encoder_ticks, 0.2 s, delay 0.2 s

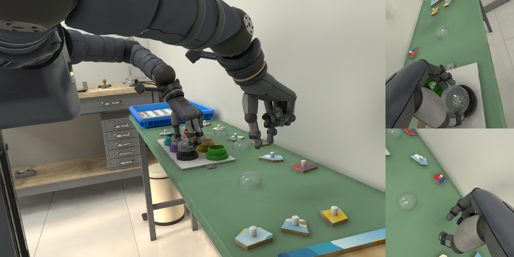R joints 109 82 -116 122 76 -47 20, 471 -310 138, 0 0 -100, 91 42 0, 12, tips 15 28 124, 15 66 125, 7 44 74, -10 41 66, -21 39 60. L joints 86 43 -108 122 62 -39 23, 410 43 54, 0 0 -100, -39 92 0, 49, tips 15 -13 124, 24 -76 126, 6 -78 125, -10 -40 66, -21 -39 59. Torso joints 664. Base. Camera 179 -829 301, 27 94 -22, 95 -30 -8
3287,2978,723,3439,2910,1515,2281,12,15,28,124,15,66,125,7,44,74,-10,41,66,-21,39,60,3022,2538,819,3441,2748,1604,2307,49,15,-13,124,24,-76,126,6,-78,125,-10,-40,66,-21,-39,59,664,0,0,2048

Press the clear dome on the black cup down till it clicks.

3287,2977,723,3437,2910,1516,2281,13,15,28,125,15,66,125,7,44,74,-10,41,67,-21,39,60,3016,2537,817,3437,2743,1607,2307,30,16,-34,121,23,-68,124,6,-69,123,-10,-40,61,-21,-39,57,664,0,0,2048
